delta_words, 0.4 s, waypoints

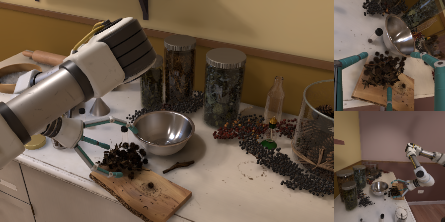R -134 654 827, 71 62 32, 63 -36 -69, 132, tips 0 -72 199, 62 36 199, -62 36 199. Camera 1622, 0 53 85, 100 0 0

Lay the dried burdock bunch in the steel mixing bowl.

R right 8 down 6 away 4 tipaway 0 close 1t500500500i500500500m500500500
